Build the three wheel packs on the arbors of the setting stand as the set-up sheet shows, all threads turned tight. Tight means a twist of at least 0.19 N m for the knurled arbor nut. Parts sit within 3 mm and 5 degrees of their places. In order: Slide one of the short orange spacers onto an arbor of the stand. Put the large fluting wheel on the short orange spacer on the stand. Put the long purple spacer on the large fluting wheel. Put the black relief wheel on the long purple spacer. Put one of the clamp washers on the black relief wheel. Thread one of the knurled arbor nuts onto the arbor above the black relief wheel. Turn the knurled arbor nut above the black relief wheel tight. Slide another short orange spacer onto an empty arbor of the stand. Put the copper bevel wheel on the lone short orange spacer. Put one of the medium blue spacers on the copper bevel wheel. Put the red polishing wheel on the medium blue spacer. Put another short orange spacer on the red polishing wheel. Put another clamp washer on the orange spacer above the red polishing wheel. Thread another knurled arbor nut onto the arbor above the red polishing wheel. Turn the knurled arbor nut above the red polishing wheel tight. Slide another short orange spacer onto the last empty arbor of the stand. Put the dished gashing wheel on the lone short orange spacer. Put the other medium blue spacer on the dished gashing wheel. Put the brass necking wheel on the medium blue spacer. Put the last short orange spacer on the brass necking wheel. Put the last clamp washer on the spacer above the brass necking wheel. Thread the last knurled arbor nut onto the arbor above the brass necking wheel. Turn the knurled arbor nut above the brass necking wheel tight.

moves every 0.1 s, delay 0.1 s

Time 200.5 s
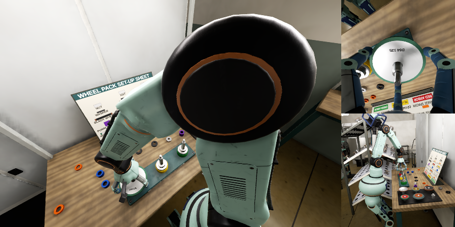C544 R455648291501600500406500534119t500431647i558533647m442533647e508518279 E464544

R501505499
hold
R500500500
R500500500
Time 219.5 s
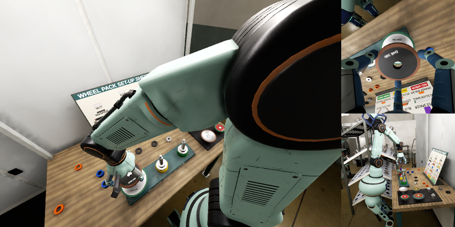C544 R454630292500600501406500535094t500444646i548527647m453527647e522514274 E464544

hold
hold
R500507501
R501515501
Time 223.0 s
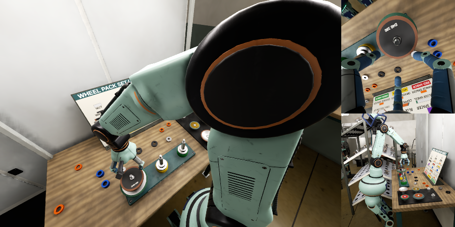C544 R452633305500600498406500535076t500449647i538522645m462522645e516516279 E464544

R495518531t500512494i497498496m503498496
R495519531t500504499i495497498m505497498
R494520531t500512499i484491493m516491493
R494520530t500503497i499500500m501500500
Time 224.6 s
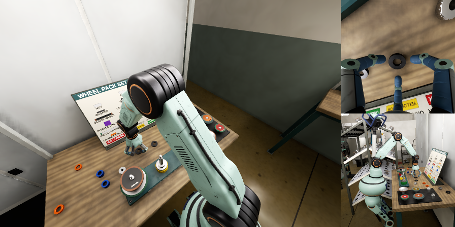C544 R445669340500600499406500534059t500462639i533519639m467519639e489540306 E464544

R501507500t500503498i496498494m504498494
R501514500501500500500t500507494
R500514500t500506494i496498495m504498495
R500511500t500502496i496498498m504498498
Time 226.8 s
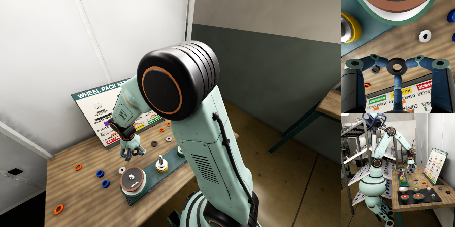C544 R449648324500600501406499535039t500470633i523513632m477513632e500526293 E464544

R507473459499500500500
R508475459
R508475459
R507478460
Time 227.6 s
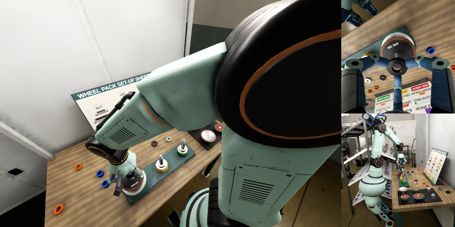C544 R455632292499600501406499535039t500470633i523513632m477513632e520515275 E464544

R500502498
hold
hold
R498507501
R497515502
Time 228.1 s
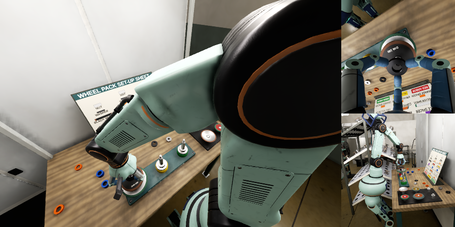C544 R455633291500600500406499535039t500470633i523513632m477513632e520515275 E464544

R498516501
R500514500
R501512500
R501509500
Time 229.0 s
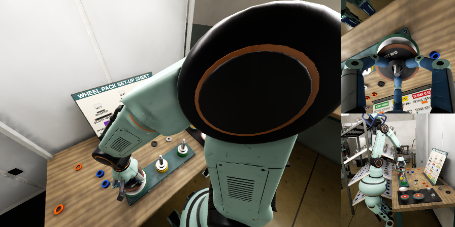C544 R454642292500600500406500535039t500470632i523513632m477513632e513517277 E464544

R500500500t500501500i499499500m502499500
R500499500t500499500i501500500m499500500
R500499500t500497501i503502500m497502500
R500496500t500495503i504503500m496503500
R500486500t500491508i509506507m491506507
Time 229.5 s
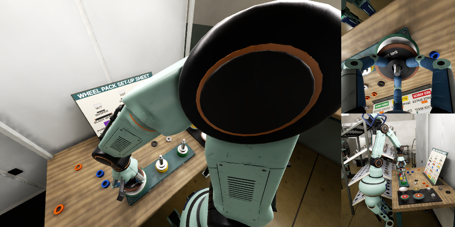C544 R454641292500600500406500535043t500468633i525513633m475513633e513517277 E464544

R500477500t500495506i507505507m493505507
R500475500
R500478500t500499501
R500487500t500501500
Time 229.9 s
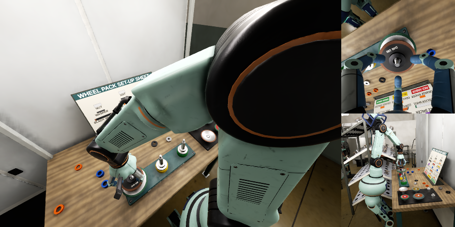C544 R454633292499600500406499535060t500461640i533519639m467519639e519515275 E464544

Rt500501499
hold
R499500500
R498499501499501500500t500502498i495497494m505497494
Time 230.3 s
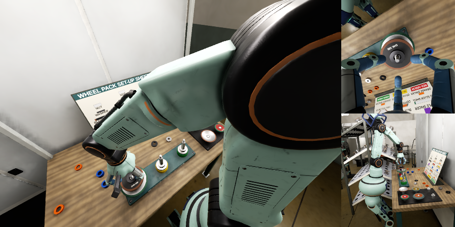C544 R454630292500600500406500535060t500462639i533519640m467519640e521514275 E464544

R492497506499507500500t500505495
R486495511500513500500t500504495i496498494m504498494
R481498515500515499500
R477501517500517500500t500501498
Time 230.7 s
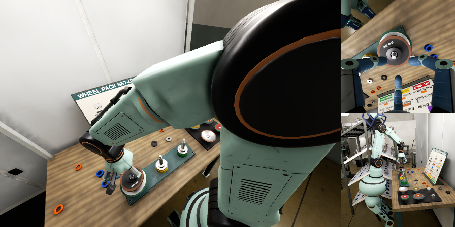C544 R451628294500600500410500544049t500467635i528516634m472516634e519515276 E464544

R477504517500517500500t500501500i498499499m502499499
R478506516500517500500t500502502i494496498m506496498
R479511516500517500500t500501500i501500500m500500501
R481515515501517500500t500500498i502501501m498501501
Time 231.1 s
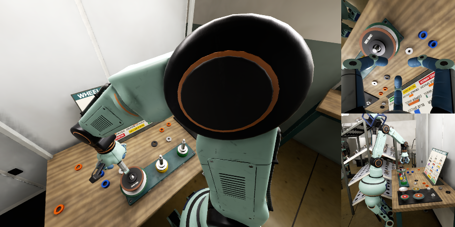C544 R441630301500600499425501566045t500468634i526515632m474515632e509518280 E464544

R483520512501517501500
R486523509500517501500
R490525508500517500500
R492527507500517500500
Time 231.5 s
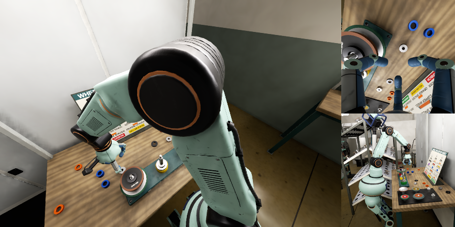C544 R433638307500600499444501583047t500468632i527516633m473516633e499524284 E464544

R494528505500517501500
R495528503501517501500
R496528502501517500500
R497528502500517500500
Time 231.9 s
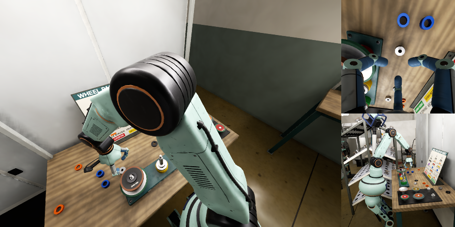C544 R430650309500600500468500595047t500468632i527516633m473516633e490529288 E464544

R498529502500517501500
R499528501500517501500
R499525500500514500500
R500521500500511500500
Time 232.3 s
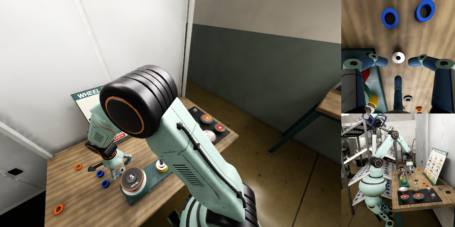C544 R429663310500600500494500600047t500468632i527516633m473516633e483535291 E464544

R500512500
hold
hold
R500509501t500505500i496497500m504497500
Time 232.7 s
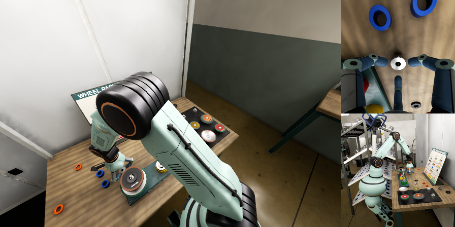C544 R429669310500600500504500600047t500468632i527516633m473516633e480539292 E464544

R500518501501501501500
R500515501t500503500i496497500m504498500
R501508500500500500500t500506500i495498500m505498500
Ri495498500m504498500
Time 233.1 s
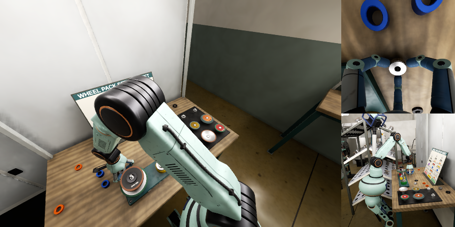C544 R429674310499600500505500600039t500472632i524513633m476513633e478541293 E464544

R500501500t500499500i498499500m504497500
Rt500499500i498498499m502499499
Rt500502498i496497497m504497497
Rt500505498i493496496m506497496
Rt500504498i495497497m505497497
R500498500500499500500t500503499i496498498m504498498
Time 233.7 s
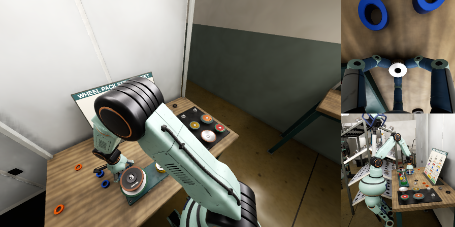C544 R429675310500600500504500600033t500474632i521512632m479512632e477542294 E464544

R500488500500496500500
R500477500500491500500
R501469499500487500500i496497498
R502463498500484500500
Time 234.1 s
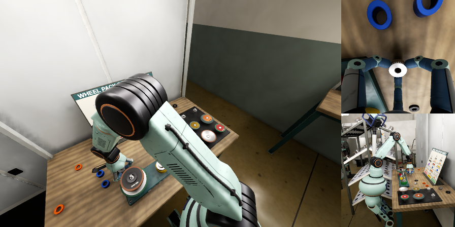C544 R429670310499600500498500600033t500474632i521512632m479512632e480539293 E464544

R504462497500484500500i495497498
R505462497500483500500t500504498i494497497m505497497
R506463495500483499500i494496497
R508463494500484499500
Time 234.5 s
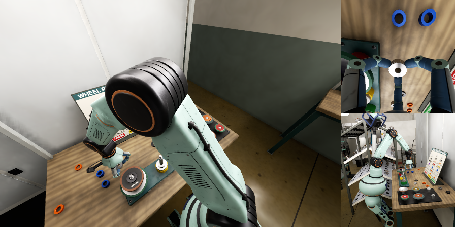C544 R431653309499600500473500596033t500474632i521512632m479512632e490530288 E464544

R511465492500483500500
R514467489500483500500
R519471486500484499500
R522474484500484499500
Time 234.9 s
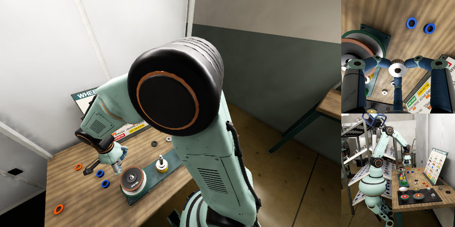C544 R436638305499600500449499586033t500474632i521512632m479512632e501522283 E464544

R525479481500483499500
R527484480500483499500
R528491479500483500500
R527499480500484500500
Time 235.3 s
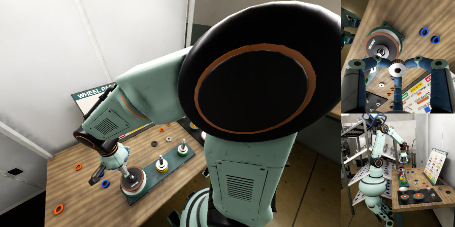C544 R447629298499600501429499570033t500474632i521512632m479512632e515516277 E464544

R519509486500488499500
R509515493499491499500
R502511498
hold
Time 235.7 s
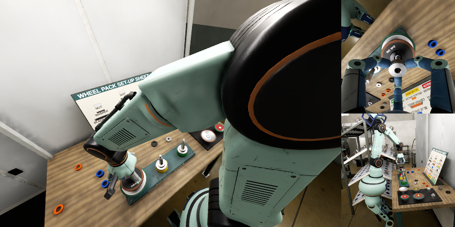C544 R455631291499600500416499555033t500474632i521512632m479512632e521515275 E464544

R500500500
hold
hold
R499504501
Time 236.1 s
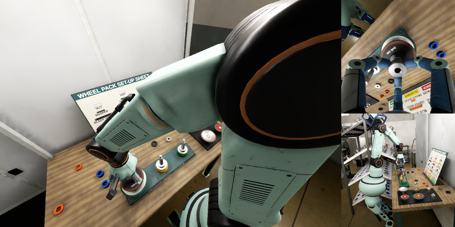C544 R455632291499600500416500554033t500474632i521512632m479512632e520515275 E464544

R499508501
R499508501
R499507500
R500507500
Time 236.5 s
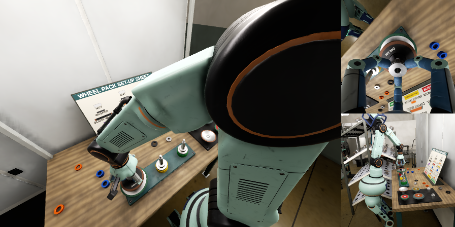C544 R455635292500600500416500554033t500474632i521512632m479512632e518515276 E464544

R500506500
R500503500
hold
hold
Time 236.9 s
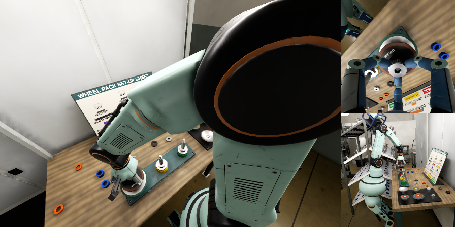C544 R455637291500600500416500554033t500474632i521512632m479512632e516516276 E464544

R500501500500520500500t500509496i489493494m511493494
R500501500500541500500t500515492i481488487m519489487
R500501500500547500500t500518489i477487482m522486483
R500501500500547500500
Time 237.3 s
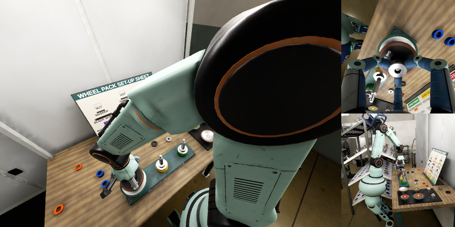C544 R455638292500600500443500582032t500475632i521511632m480512632e516516276 E464544

R500500500500549500500t500518489
R500500500499549500500
R500500500499548501500
R500500500500547501500
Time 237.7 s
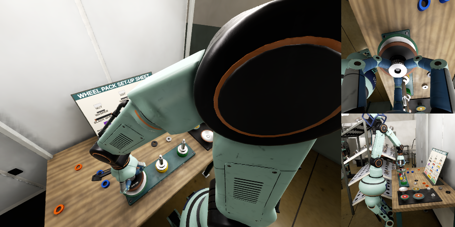C544 R455638292500600500514500599032t500475632i520511632m480512632e516516276 E464544

R500501500500547500500
R499501500499548500500
R499500500499549500500
R499500500500549500500
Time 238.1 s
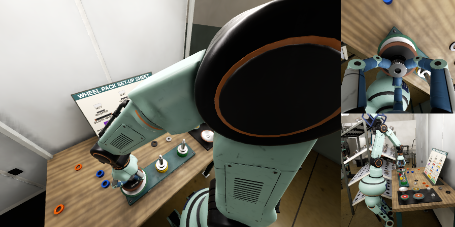C544 R455638291499600500577501564032t500475632i520511632m480512632e516516276 E464544

R499501500500547500500
R499500500500544500500
R499500500500529500500
hold
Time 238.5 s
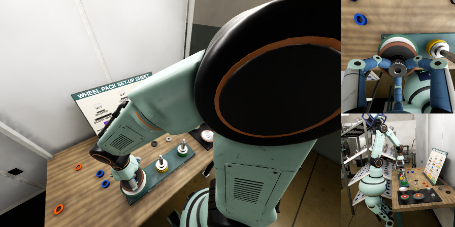C544 R455638291500600501600500503032t500475632i520511632m480512632e516516276 E464544

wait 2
R499501500t500510495i487492493m512492493
R499501500500497500500t500499500i499500500m501500500
R499501500500496500500t500498500i502501500m498501500
R499501500500492500500t500496500i504502500m497502500
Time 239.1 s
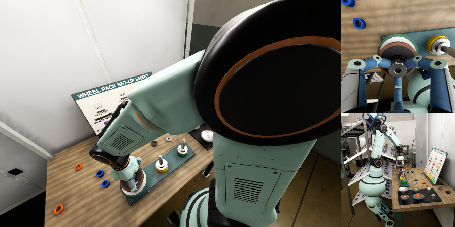C544 R455638291500600501600500501032t500475632i521512632m479512632e516516276 E464544

R500501500500474500500t500496500m497502500
R500500500500455500500
R500500500500447500500i502501500
R500500500500446500500m499501500
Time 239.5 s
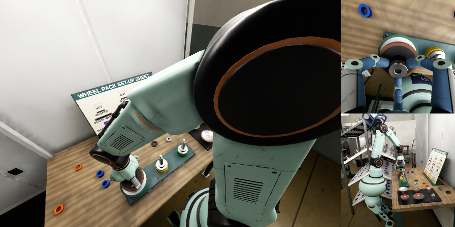C544 R455638291500600500593500538041t500470632i524513632m476514632e516516276 E464544

R500500500501445500500
R500500500501446500500m499500500
R500500500500445500500
R500500500500445500500
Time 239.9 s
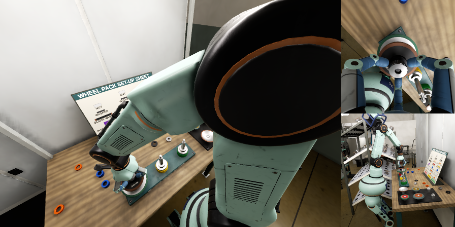C544 R455638291500600501535500594043t500470632i525514632m475515632e516516276 E464544

R500500501501446500500
R500500500501446500500t500500501
R500500500500446500500i500501501
R500500500500445500500
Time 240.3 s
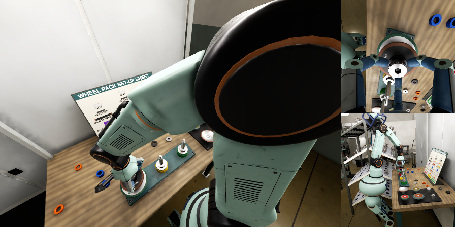C544 R455638291499600501455499589043t500470632i526514632m474515632e516516276 E464544

R500500500501447500500
R500499500501447500500
R500499500501445500500
R500500500501445500500
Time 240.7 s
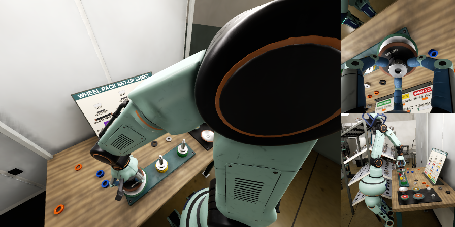C544 R455638291499600500404499527044t500470633i526515633m474515632e516516276 E464544

R500501500501446499500
R500500500501446499500
R500500500501447500500
R500500500500446500500
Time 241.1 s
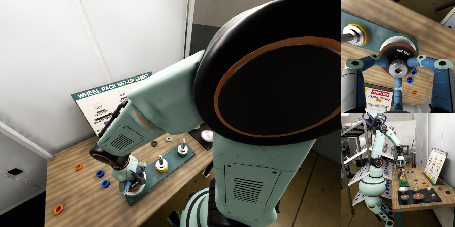C544 R455638291500600500415500447044t500470633i526515633m474515632e516516276 E464544

R500500500500446500500
R500500500501447500500
R500500500501446500500
R500499500501446500500
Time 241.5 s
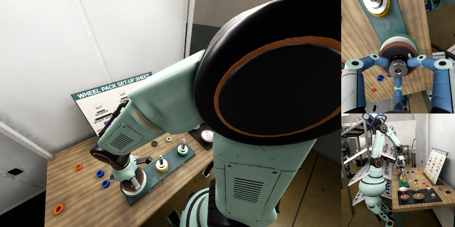C544 R455638291500600500482500402044t500470633i526515633m474515632e516516276 E464544

R500499500501446500500
R500500500501446500500
R500500500501445500500
R500500500500450500500
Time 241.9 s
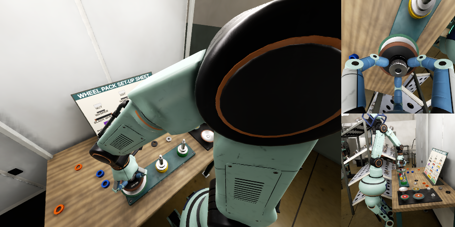C544 R455638291500600500561501420044t500470633i526515633m474515632e516516276 E464544

R500500500500469500500
R500500500500489500500
R500500500
hold
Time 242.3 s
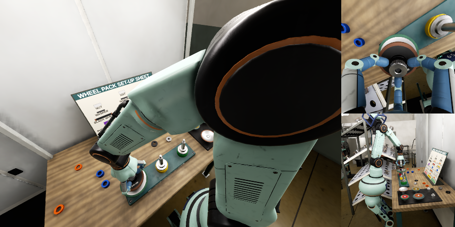C544 R455638291500600500591500458044t500470633i526515633m474515632e516516276 E464544

Rt500506500i495497500m504498501
hold
Rt500505500i495497500m504498500
Rt500504500i495497500
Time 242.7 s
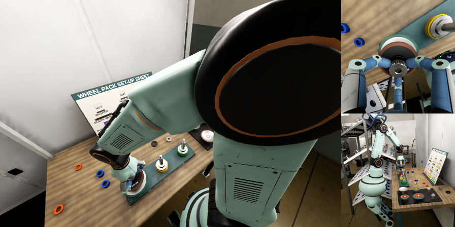C544 R455638291500600500591500458036t500475633i522513633m477513633e516516276 E464544

Rt500502498i494496497m506497497
Rt500509494i486491490m515491490
R500500500500504500500t500512492i482489486m519489487
R499500500500522500500
R499499500500541500500i483491488
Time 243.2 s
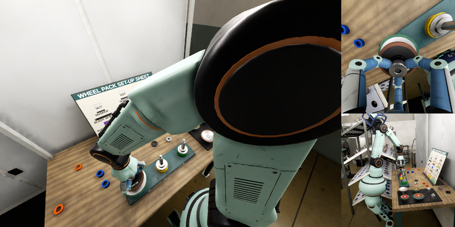C544 R455638291500600500587500451032t500476632i521512632m479512632e516516276 E464544

R500499500499549500500t500512493i481490487m518489488
R500499500499551500500t500514491i479489484m520487485
R499499500500551500500t500516490i477488482m522486483
R499499500500550500500i476487481m523486482
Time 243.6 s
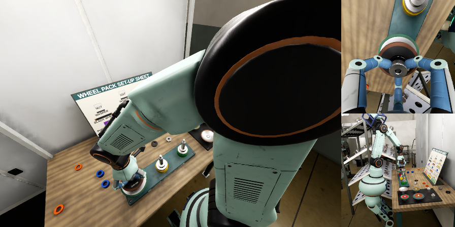C544 R455638291500600500532500405032t500476632i521512632m479513632e516516276 E464544

R499499500499552500500
R499499500499552500500
R499499500499550501500
R499499500499551501500
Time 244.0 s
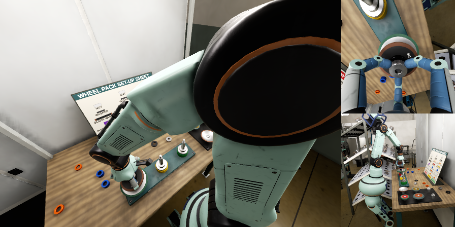C544 R455638291500600501456501410032t500476632i521512632m479513632e516516276 E464544

R499499500499551500500
R499499500499551500500
R499499500499551501500
R499499501499551501500
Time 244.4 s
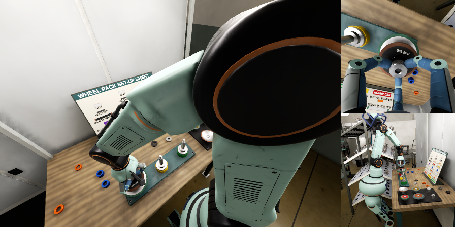C544 R455638291500600501406500467032t500476632i521512632m479513632e516516276 E464544

R499499501499551501500
R499499501499552501500i475487480m522485481
R499499501499552501500
R499499501500551501500
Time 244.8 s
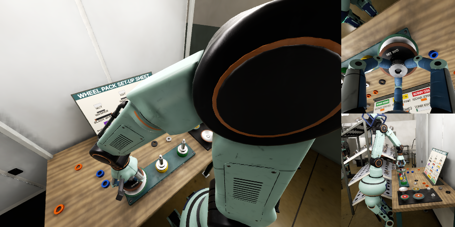C544 R455638291500600500410500544032t500476632i521511633m479512632e516516276 E464544

R499499501500551501500
R500499501499551501500
R500499501499551501500
R500499501500551501500
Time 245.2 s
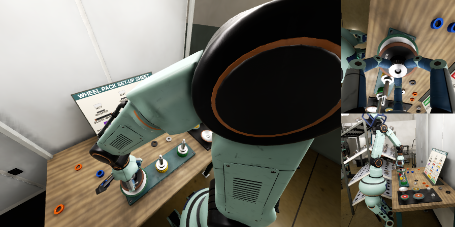C544 R455638291500600500466500594032t500476632i520511633m479512632e516516276 E464544

R500499500500551501500
R500499500500551500500
R500499500500551500500
R500499500500551501500
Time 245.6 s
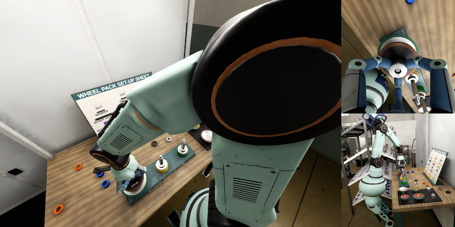C544 R455638291500600500542500591032t500476632i520511632m479512632e516516276 E464544

R500499500500551501500
R500499500500551500500
R500499500500552500500
R499499500500548500500
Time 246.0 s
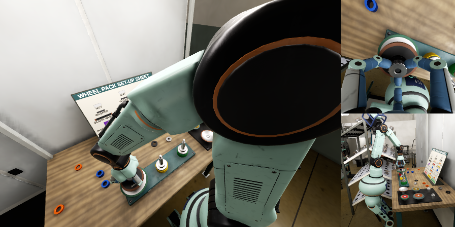C544 R455638291499600500594501535032t500476632i520511632m479512632e516516276 E464544

R499499500500529500500t500517489i476488480m522485482
hold
R499499500500501500500
hold
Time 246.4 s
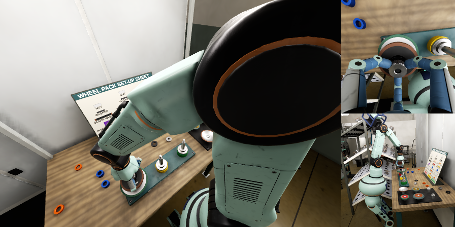C544 R455638291499600500600501499032t500476632i520512632m479512632e516516276 E464544

Rt500513492i481490486m518488487
R499499500500499500500t500505498i493496497m507496497
R499499500500497500500t500499500i501500500m499500500
R499499500501496500500t500497500i503501500m498501500
R500500500501492500500t500495500i504502499m496502499
